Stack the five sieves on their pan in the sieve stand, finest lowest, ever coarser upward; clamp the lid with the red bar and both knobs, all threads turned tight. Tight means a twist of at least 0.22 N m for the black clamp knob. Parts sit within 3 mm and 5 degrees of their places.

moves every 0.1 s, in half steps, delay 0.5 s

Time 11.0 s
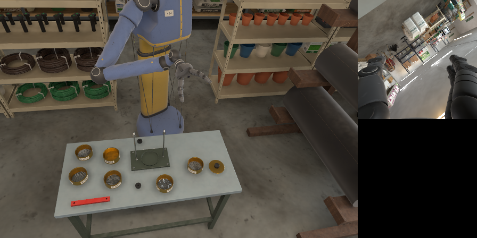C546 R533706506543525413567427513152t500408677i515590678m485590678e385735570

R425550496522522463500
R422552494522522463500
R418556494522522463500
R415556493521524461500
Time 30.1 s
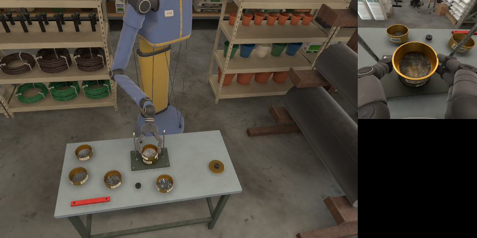C546 R476810476505555417400500494097t500435677i515554678m485554678e398782636

Rt500510501i500492500m500492500
Rt500499500i500500501m500500501
R500496504t500498500i500501500m500502500
R499494509t500497500i500502500m500503500
R498492522t500497500i500503500m500504500e488498509
R496490538t500494500i500511500m500510500e480496521
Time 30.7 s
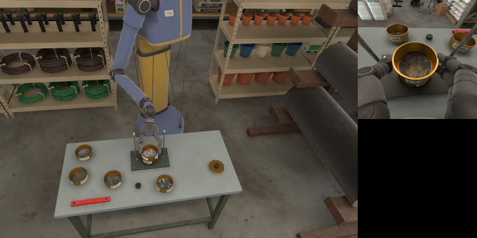C546 R476811476505555417400500494098t500434677i515555678m485555678e398782637

R493488552t500488500i500518500m500518500e475496534
R489490563500498500500t500485500i500520500m500520500e468494543
R476492564500496500500t500492500i500515499m500516499e455490550
R458492558500496500500t500496499e445484552
R433492542500496500500e434476550
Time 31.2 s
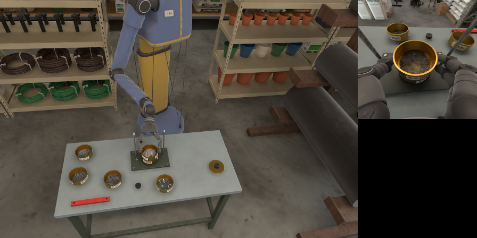C546 R475810480505555417400500494107t500430677i515560679m485560679e395781639

R411492525502496499500t500499500i500502500e425468545
R397494513502496499500e425462539
R392492504e428458531
R390490499e432458525
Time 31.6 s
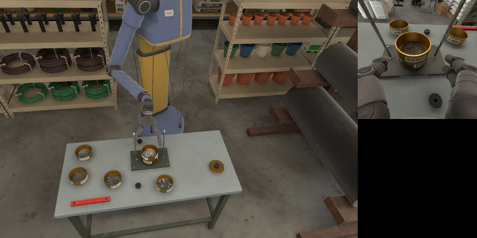C546 R470809494507556417400500492140t500418677i515580678m485580678e386779650

R393490496e436458519
R392490494501500502500e439456516
R392490494e443456514
R391488492e446456511
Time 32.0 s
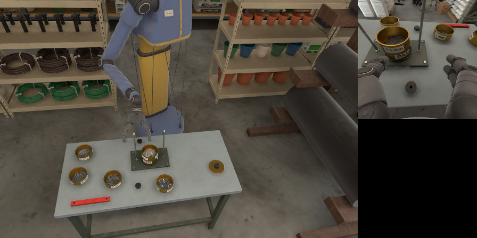C546 R448808496509556418401500489143t500416677i515582678m485581678e370771659

R391490492502500499500e450458509
R390490490e454458508
R390492490e457458504
R392492489e460458503
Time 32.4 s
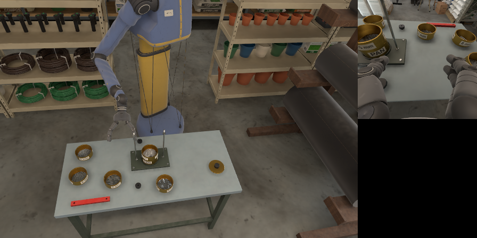C546 R424807495509556418401500489143t500416677i515582678m485581678e356762664

R394494489e463462500
R400498488e470466495
R409502489503500501500
R426506487
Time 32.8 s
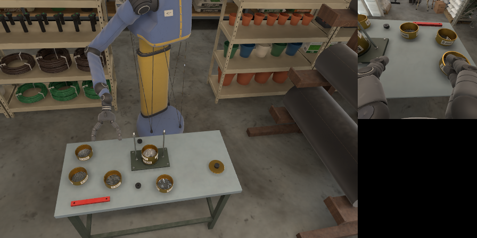C546 R399805492509557418401500489143t500417677i515582678m485581678e346752666

R445514487
R467516487
R485516489
R493510494
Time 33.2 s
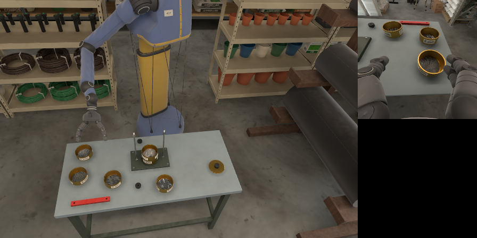C546 R377805489509557419401500489143t500417677i515582678m485581678e339744666

R500500500
hold
hold
hold
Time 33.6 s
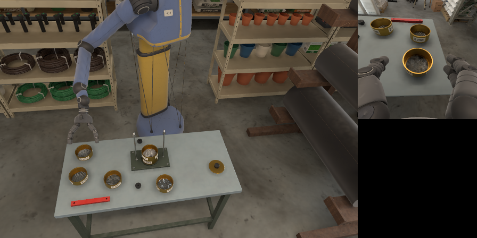C546 R368810486509558419401500488143t500417677i515582678m485581678e339744664

hold
hold
R502498499
R504498499e496496491
hold
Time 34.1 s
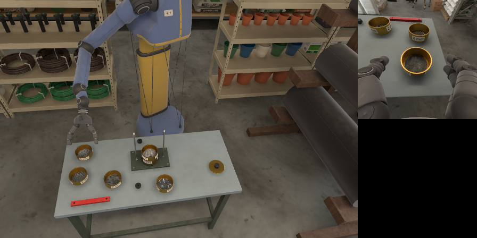C546 R368810486509558419401500489143t500417677i515582678m485581678e339744664

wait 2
R501516491t500509500i500492500m500491500
R501538480t500513500i500488500m500488500
R502548473i500489500m500488500
R502548473t500506499i500489500m500488500e519518462
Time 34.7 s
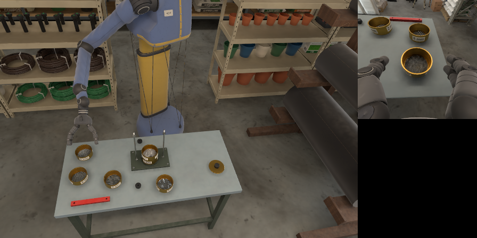C546 R368810486509558419401500489143t500417677i515582678m485581678e338744663

R502536478t500504499i500489500m500488500
R503524486t500504500i500489500m500488500
R503510497t500507500i500489500m500489500
Rt500508500i500495500m500495500
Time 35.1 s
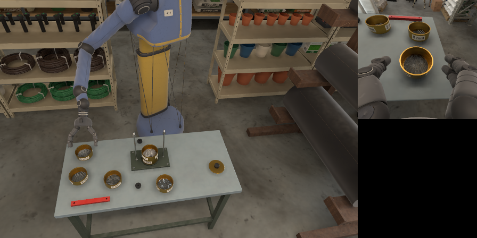C546 R368816482509558419401500489123t500427677i515573678m485572678e341747659

Rt500499500i500495500m500499500
Rt500501500i500498500m500497500
R501496502t500508501i500493500m500491500
Rt500516501i500489500m500487500
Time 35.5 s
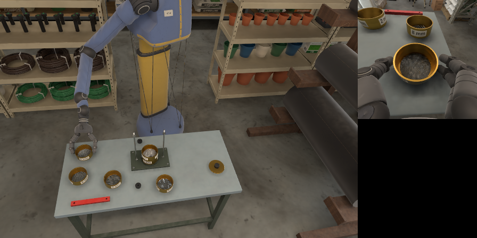C546 R368824478509558419401500489104t500432677i515560678m485558678e344749655

Rt500517501i500488500m500487500
Rt500520500i500485499m500484499
R503494501m500484499
R510476503
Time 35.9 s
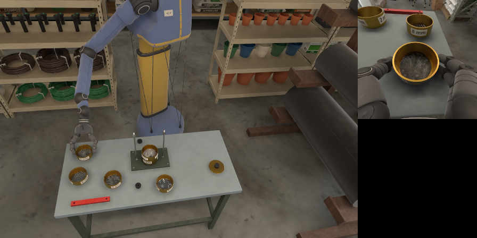C546 R369824478509558419401500489100t500433677i515557678m485556678e344749655

R524458506
R549448510e494496502
R574446513e501500502
R590450516e511510500
R599458516e516518498
R604464517e521522494
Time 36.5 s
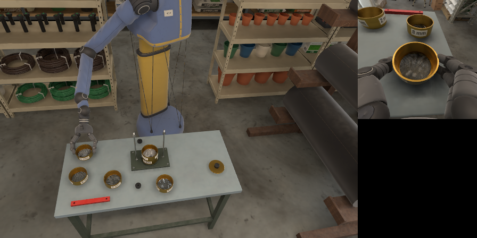C546 R370821478509558419401500489098t500435677i515555678m485555678e343749656

R604466517e525522492
R604470519e527524491
R605472520e529526491
R605472520e532528487
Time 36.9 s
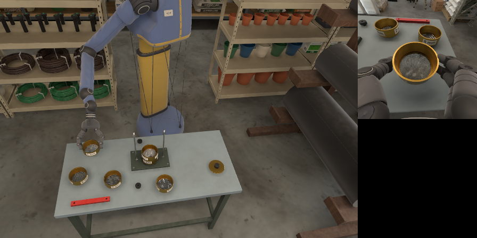C546 R387811481509558419401500489098t500435677i515555678m485555678e345751657

R604470523e533528487
R604470523e535528486
R603470526e537528485
R603468526498500501500e538528483
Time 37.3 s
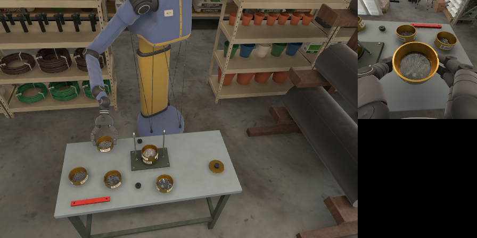C546 R409804485509558419401500489098t500435677i515555678m485555678e351756656

R602466524e540528475
R603472515500502500500e548528464
R604480501500504500500e555528450
R599490484497504499500e557524438
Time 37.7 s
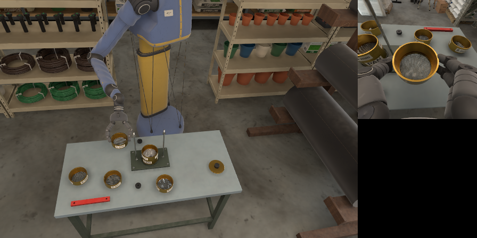C546 R432798489509558419401500489098t500435677i515555678m485555678e359763653

R588500471497504499500e558520434
R568506464e553516440
R552508462500502500500e549514450
R535512464e542512464
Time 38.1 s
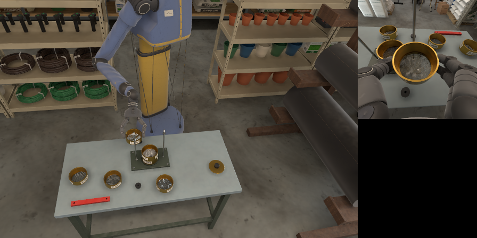C546 R455792493508558419400500490098t500435677i515555678m485555678e370769644

R522510468e533508474
R509508475
R504504483
R502500495
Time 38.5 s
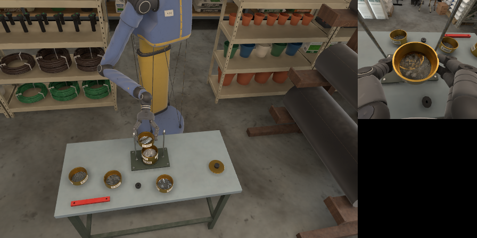C546 R472794485505558418400500493098t500435677i515555678m485555678e381772631

hold
hold
R499496503500502500500
hold
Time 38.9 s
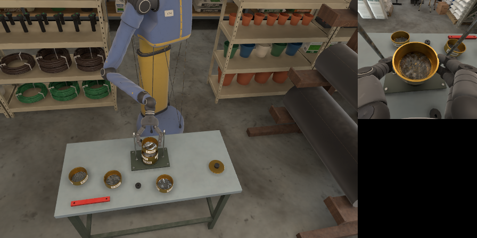C546 R476797478505558419400500494098t500435677i515555678m485555678e386774626

hold
hold
hold
hold
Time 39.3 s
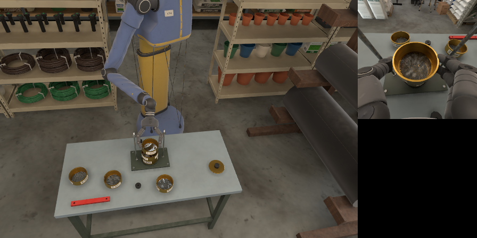C546 R476797478505558419400500494098t500435677i515555678m485555678e386774626

R500494506
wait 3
R501498497
R500502494
R500504494
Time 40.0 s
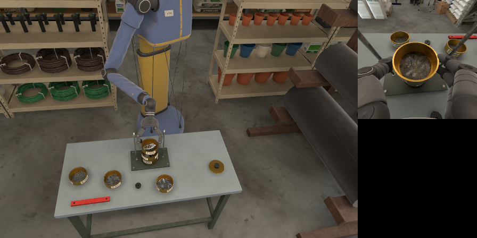C546 R476797478505558419400500494098t500435677i515555678m485555678e386774626

R500504496
R501506497
R501508502
R501506504
R501506504
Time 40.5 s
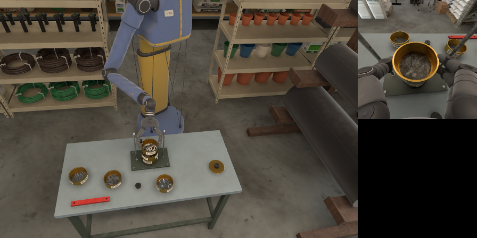C546 R476798477504558419400500494098t500435677i515555678m485555678e387774626

R501504504e498500501
R501504502e498498501
hold
hold
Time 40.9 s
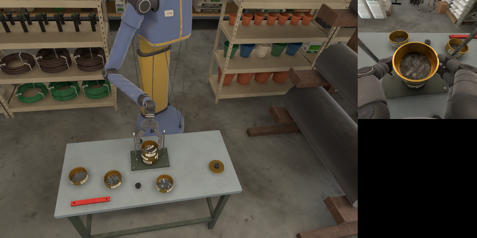C546 R476800476504558419400500494098t500435677i515555678m485555678e388774626

hold
Rt500515500i500489499m500488499
R500496504t500505500i500496500m500496500
Rt500499500i500501500m500501500
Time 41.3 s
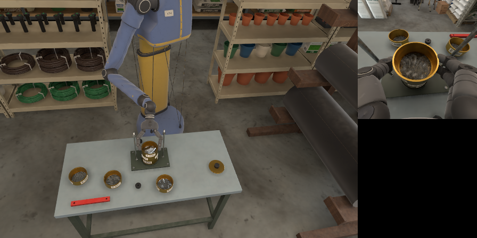C546 R476801476505558419400500494098t500435677i515555678m485555678e387774626

R501494508t500498500i500502500m500502500
R500492522t500497500i500503500m500503500
R496492538498498501500t500496500i500504500m500504500
R493494552498494501500t500491500i500515500m500514500e465496538
R490496560500490500500t500486500i500521500m500520500e457492548
R480502562500482500500i500519500m500519500e446486558
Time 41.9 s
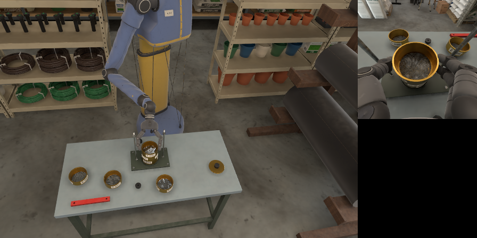C546 R476801476505558419400500494101t500433677i515557678m485556678e387774626

R467510558498478501500t500493500m500513500e433476564
R447516540497478499500t500497500e425466556
R428518520499482498500t500498500e424458541
R412516501499490498500t500501500e429456526
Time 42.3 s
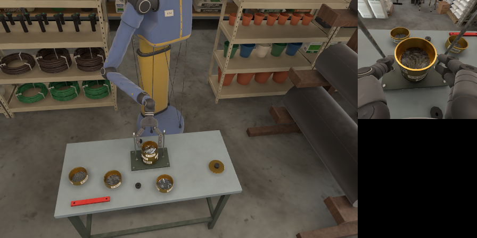C546 R475801485507558419400500491117t500426677i515567679m485565678e380773634

R403512483t500501500e439456514
R401508468e452462504
R404502459500504500500e465468494
R410500448500508500500e476476484
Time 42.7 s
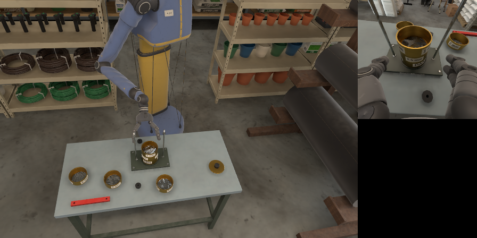C546 R466804495519557420403499477143t500416677i515581679m485581678e365766646

R418496436498508501500e486482469
R433494424498506501500e497488454
R444492413e507490441
R460490406500504500500e517492429
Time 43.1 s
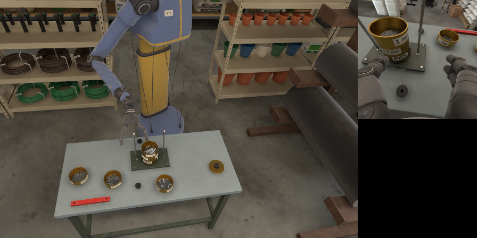C546 R445807489521556420403500474142t500417677i515581679m485582678e354758647

R474490403e524494421
R484492407498502501500e529496422
R492498415e531498427
R498504432e533500437
